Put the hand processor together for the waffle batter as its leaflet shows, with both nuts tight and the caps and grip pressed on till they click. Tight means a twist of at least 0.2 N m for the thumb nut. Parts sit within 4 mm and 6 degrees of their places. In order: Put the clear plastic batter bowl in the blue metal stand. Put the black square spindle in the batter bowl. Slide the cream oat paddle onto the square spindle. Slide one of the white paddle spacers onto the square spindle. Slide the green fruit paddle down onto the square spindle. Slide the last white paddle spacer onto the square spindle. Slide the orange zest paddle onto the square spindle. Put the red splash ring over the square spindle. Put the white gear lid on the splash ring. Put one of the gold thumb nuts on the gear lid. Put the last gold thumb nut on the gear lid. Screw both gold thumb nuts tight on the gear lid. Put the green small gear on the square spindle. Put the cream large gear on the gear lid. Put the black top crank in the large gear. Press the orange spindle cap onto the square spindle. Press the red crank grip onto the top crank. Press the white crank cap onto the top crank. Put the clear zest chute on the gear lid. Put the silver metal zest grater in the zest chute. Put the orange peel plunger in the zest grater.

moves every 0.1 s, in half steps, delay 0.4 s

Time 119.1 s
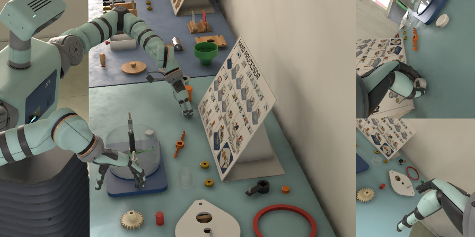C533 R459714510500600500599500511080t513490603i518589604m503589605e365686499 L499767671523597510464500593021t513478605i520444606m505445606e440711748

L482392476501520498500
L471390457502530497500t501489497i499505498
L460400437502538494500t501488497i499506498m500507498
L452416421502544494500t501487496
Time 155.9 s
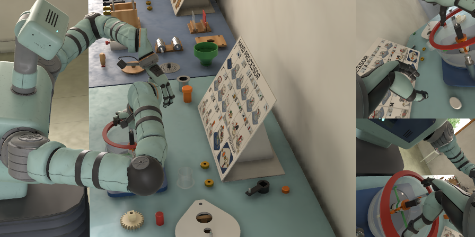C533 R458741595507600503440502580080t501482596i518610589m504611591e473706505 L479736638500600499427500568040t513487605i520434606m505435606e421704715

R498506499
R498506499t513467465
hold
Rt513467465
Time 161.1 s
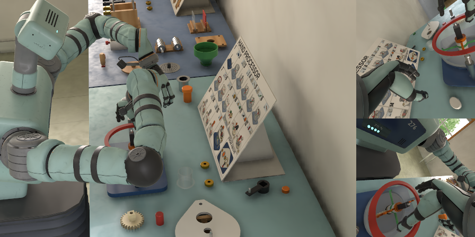C533 R458730595507600503440502580080t513490603i520589604m505590605e472699506 L479736638500600499427500568040t513487605i520434606m505435606e421704715

R590482406502528504500t500502500i500499500e457496428
R596496401501528503500t500510500i500495500m500496500
R599512400499528504500t500501500i500498500m500497500
R598528402499528504500
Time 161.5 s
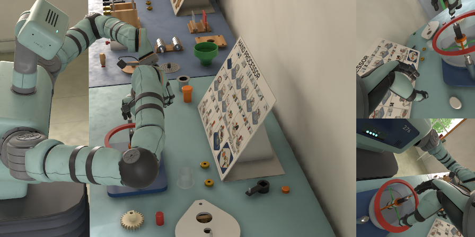C533 R467723587504600503449500586069t513499604i520581605m505580605e467696495 L479736639500600499427501568040t513487605i520434606m505435606e421704715

R592548407501528503500
R581568415502526501500
R562586433502520501500
R542596456499516502500
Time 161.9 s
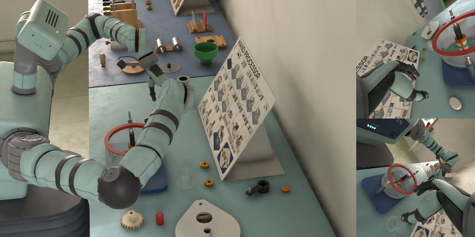C533 R488724566501600504468496595060t513504604i520577605m505577605e458698482 L479736638500600499427500568040t513487605i520434606m505435606e421704715

R521582476498510499500e499532497
R506558492
R498530499
R497508501
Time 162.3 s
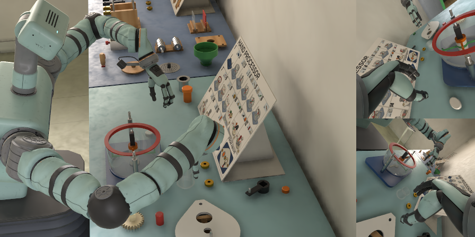C533 R504740549499600506485494599062t513502604i520577605m505577605e455707478 L479736638500600500427500568040t513487605i520434606m505435606e421704715

hold
hold
hold
hold
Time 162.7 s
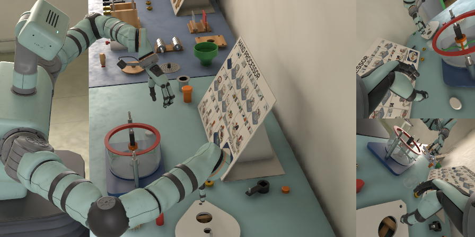C533 R506752547500600506488494599062t513502604i520577605m505577605e455710477 L479736638500600500427500568040t513487605i520434606m505435606e421704715

R499496502
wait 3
R497520501
R500542500501498503500
R500546500
R500542500
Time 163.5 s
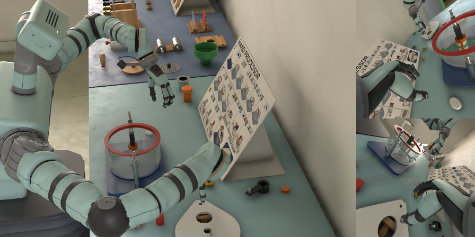C533 R507752548500600505488495599062t513502604i520577605m505577605e455710477 L479736638500600500427500568040t513487605i520434606m505435606e421704715

R498532499
R496522502
R495510511
R494502520
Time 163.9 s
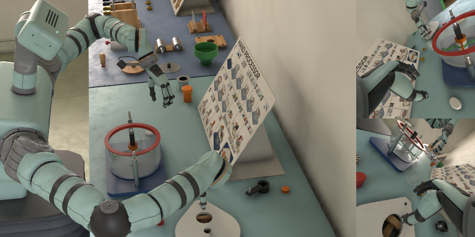C533 R507760548498600506487494599062t513502604i520577605m505577605e456715478 L479736638500600500427500568040t513487605i520434606m505435606e421704715

R495498525
R496496524
R497502515
R497508505
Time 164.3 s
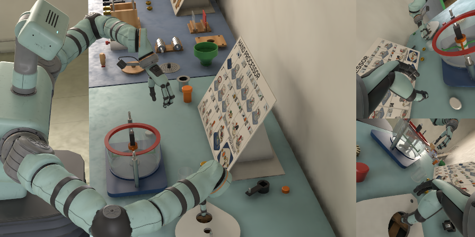C533 R507765549499600506487494599062t513502604i520577605m505577605e456717479 L479736638500600500427500568040t513487605i520434606m505435606e421704715

hold
R498500499t500501501
hold
hold
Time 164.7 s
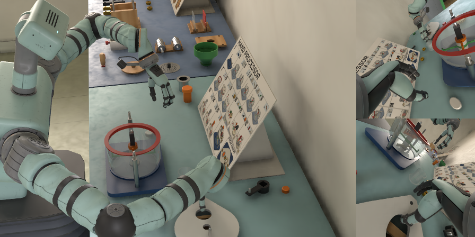C533 R506766553499600506487494599063t513501604i520577605m505577605e457718480 L479736638500600500427500568040t513487605i520434606m505435606e421704715

Rt500502500i500497500m500497500
Rt500498500i500495500m500495500
Rm500495500
Ri500495500m500495500
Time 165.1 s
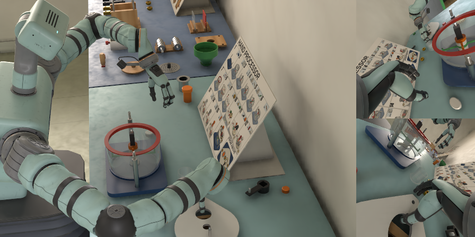C533 R506767553499600506487494599063t513501605i520577605m505577605e457718481 L479736638500600500427500568040t513487605i520434606m505435606e421704715

Rt500498500i500495500m500495500
Ri500495500m500495500
Rt500498500i500495500m500495500
Ri500495500m500495500
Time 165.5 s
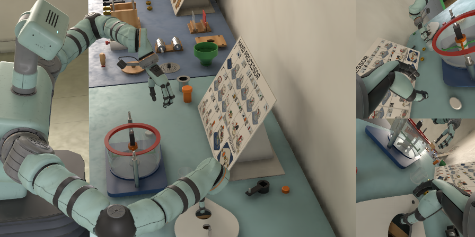C533 R506767553499600506487494599059t513499605i520572605m505572605e457718480 L479736638500600500427500568040t513487605i520434606m505435606e421704715

Rt500499500i500495500m500495500
Rt500499500i500495500m500495500
Rt500499500i500495500m500495500
Rt500499500i500495500m500495500
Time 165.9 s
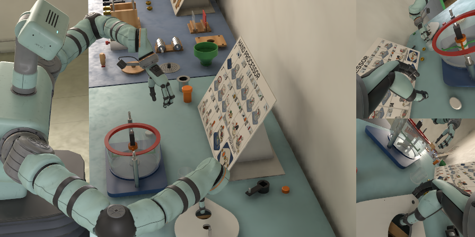C533 R506767553499600506487494599055t512497605i520565605m505565605e457718480 L479736638500600500427500568040t513487605i520434606m505435606e421704715

Rt500499500i500495500m500495500
Ri500494500m500495500
Rt500499500i500494500m500495500
Rt500507501i500496499m500497499
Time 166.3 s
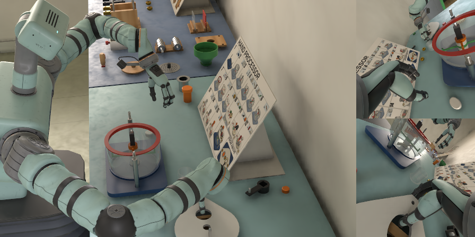C533 R506767553499600506487494599051t512496605i520560605m505560605e457718481 L479736638500600499427500568040t513487605i520434606m505435606e421704715

Rt501526502i499491497m500491496
Rt502543498i498484493m499485492
Rt502545495i497481492m499483491
Rt503545494i497480492m499482491
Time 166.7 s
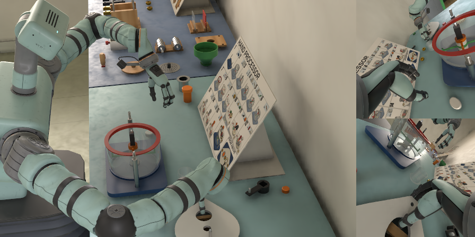C533 R506767553499600506487494599047t512495605i520555606m505555605e457718481 L479736638500600499427500568040t513487605i520434606m505435606e421704715

Rt503544494
Rt503543494
L494496501
L478490507498502499500
R497494501 L458482515498502496500
R498478496497500498500 L432476519496504495500
R497460493492500497500 L412472523492508494500
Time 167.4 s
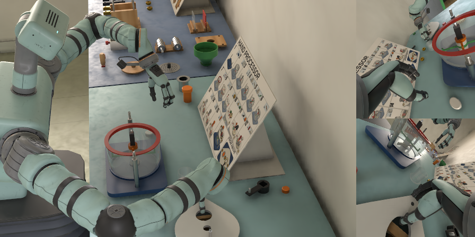C533 R506767553499600506487494599043t512499605i520555605m505555605e457718480 L479736638500600500427500568040t513487605i520434606m505435606e421703715

R497450493491500499500 L408466537485512490500
R497444498 L415460547483518486500
R493430503496500499500e507462504 L470456552484516484500e379416472
R489418509e507456507 L532458556485510487500
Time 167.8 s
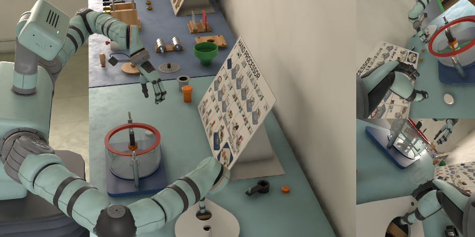C533 R506764552499600504487496599043t513499605i520555605m505555605e457716480 L468733641503600497429505570040t513487605i520434606m505435606e404696720

R487418523e508460510 L546468550488508492500
R481418535e508462513 L531478540493506496500
R466424543e508468513 L512484522
R456430550e512470518
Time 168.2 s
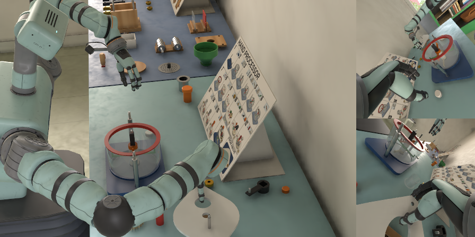C533 R505750552500600501488499599043t513499605i520555605m505555605e458708480 L457724651514598485438521576040t513487605i520434606m505434606e378680717

R452442557e514470522
R453450562
R452460567
R449468569
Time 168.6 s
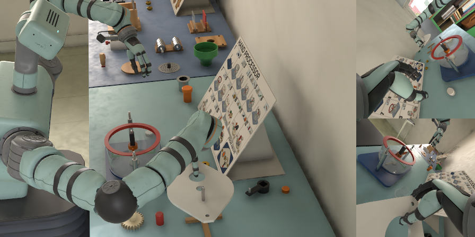C533 R500734560500600500487500599043t513499605i520555605m505555605e459700483 L464720658515597479442526577040t513487605i520434606m505434606e379680717

R446472570t501542494
R446476570 L496496499
R445482571
R445486571
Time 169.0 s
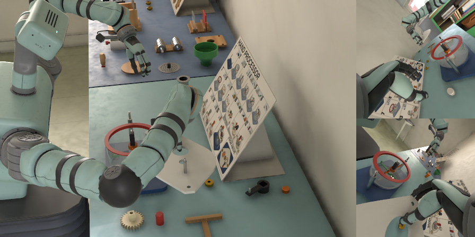C533 R491725573500600500487500599043t513499605i520555605m505555605e462696487 L464720658516597480442526577040t513487605i520434606m505434606e379681717

R446492572
R446496572
R445500571
R445504571
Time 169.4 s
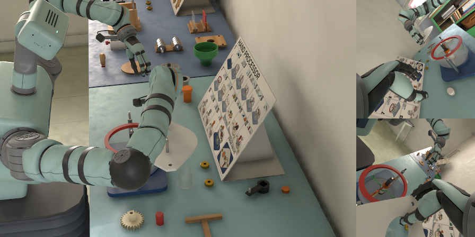C533 R478721591500600500487500599043t512499605i520555605m505555605e468690500 L463720658516597480441526577040t513487605i520434606m505434606e379680717

R447510571
R450518567
R462526549e507498553
R475530529
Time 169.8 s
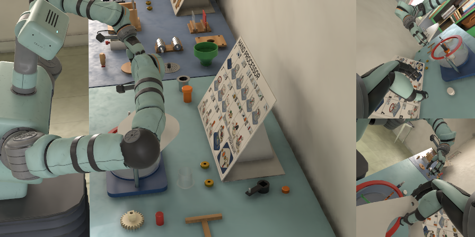C533 R466721607500600500487500599043t512499605i520555605m505555605e473687514 L464720658516597480441526577040t513487605i520434606m505434606e379680717

R487520513
hold
hold
hold
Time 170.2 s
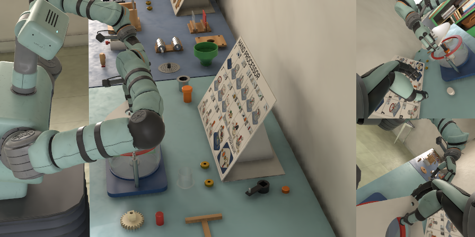C533 R456726620500600500487500599043t512499605i520555605m505555605e474686526 L463720658516597480441526577040t513487605i520434606m505434606e379681717

hold
hold
R498496496
R499496494 L498496496
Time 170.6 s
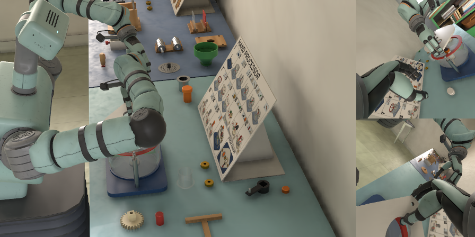C533 R455728622500600501487499599043t512499605i520555605m505555605e475687527 L463720658516597480441526577040t513487605i520434606m505434606e379681717

hold
hold
Rt503542495m500482492
hold
R497500501
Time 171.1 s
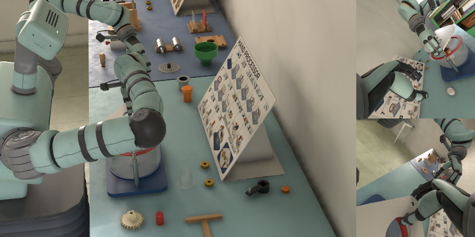C533 R456728621500600501487499599043t512499605i520555605m505555605e475687526 L464720658516597480441526577040t513487605i520434606m505434606e379681717

R496508507
R492512512500502500500
R494512513501502498500
R494510508t504542495
hold
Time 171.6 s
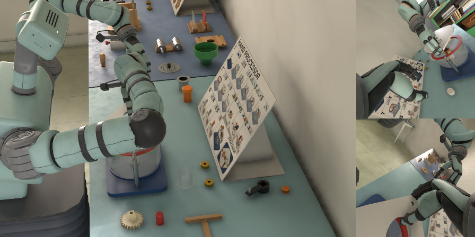C533 R455729622500600501487499599043t512499605i520555605m508556605e475688527 L464720658516597480441526577040t513487605i520434606m505434606e379681717

hold
hold
R499498497499504497500t505542495
R501502498501506496500
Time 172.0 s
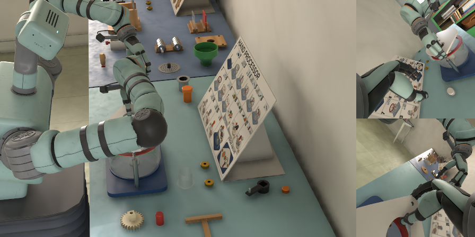C533 R455732625500600501488499599043t512499605i520555605m508555605e475689530 L464720658516597480441526577040t513487605i520434606m505434606e379681717

R500504500501504496500
R498506499
R498506496
R498504496
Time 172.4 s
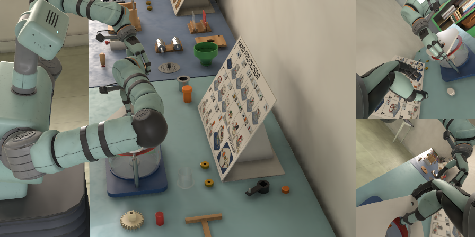C533 R455733624501600502490498599043t513499605i520555605m508555605e475689529 L464720658516597480441526577040t513487605i520434606m505434606e379681717

R498504499
R498504499
hold
R498498496
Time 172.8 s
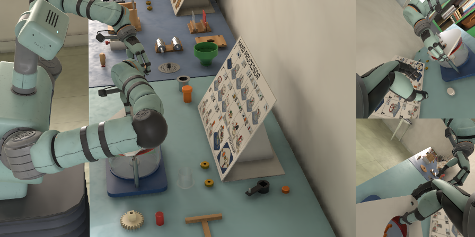C533 R455735625502600503491498600043t515499605i520555605m508555605e475690529 L464720658516597480441526577040t513487605i520434606m505434606e379681717

hold
hold
hold
hold
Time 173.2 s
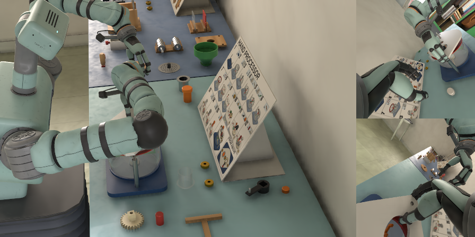C533 R455736625503600502491498600043t515499605i520555605m508555605e476690530 L464720658516597480441526577040t513487605i520434606m505434606e379681717

R497496498500498500500
hold
R499496497500498500500
R499498497500496500500
Rt501542495i497481493
R498496496500498500500
R498496496500498500500
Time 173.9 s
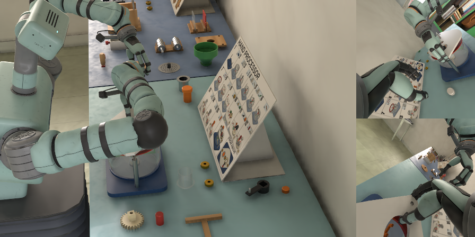C533 R455736625502600502490498599043t515499605i520555605m508555605e476690530 L464720658516597480441526577040t513487605i520434606m505434606e379681717

R497496498500498500500
R497496498500498500500
R499496497500496500500
Rt500541495m496482491
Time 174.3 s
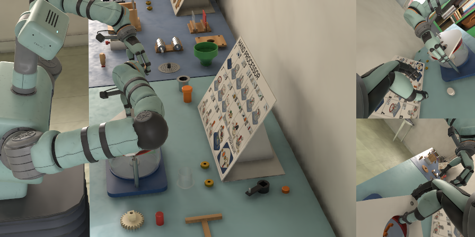C533 R455736625502600502488498599043t515499605i520556605m508555605e476691530 L464720658516597480441526577040t513487605i520434606m505434606e379681717

hold
R497498498500498500500
hold
Rt500541495m500483492
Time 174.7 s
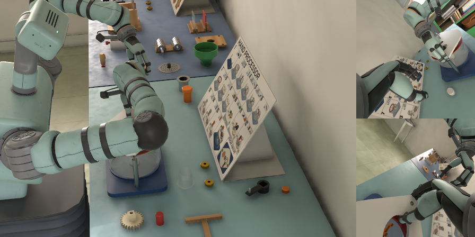C533 R455736625502600502486499599043t515499605i520555605m508555605e476691530 L463720658516597480441526577040t513487605i520434606m505434606e379681717

hold
hold
hold
R499496497501498498500t499541495
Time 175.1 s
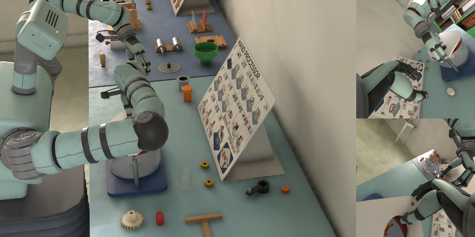C533 R455736625502600502485499599043t514499605i520556605m504555605e476692530 L464720658516597480441526577040t513487605i520434606m505434606e379681717

hold
R499496497500498500500
hold
R499496497500498500500t498541495
hold
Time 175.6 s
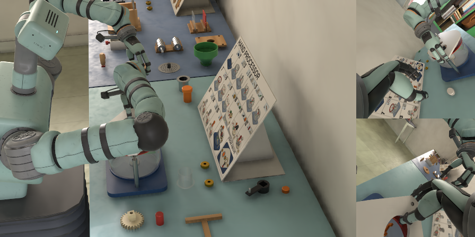C533 R455736625502600502484498599043t514499605i520556606m503555605e476692530 L463720658516597480441526577040t513487605i520434606m505434606e379681717

R499496497500498500500
Rt497541495
hold
hold
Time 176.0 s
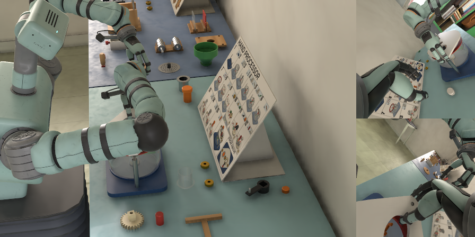C533 R455736625502600502483498599043t514499605i519556606m503555605e476692530 L463720658516597480441526577040t513487605i520434606m505434606e379681717

R498502499
R498508499499500502500
R499512497
R499510497499500502500
R498508499t496541495
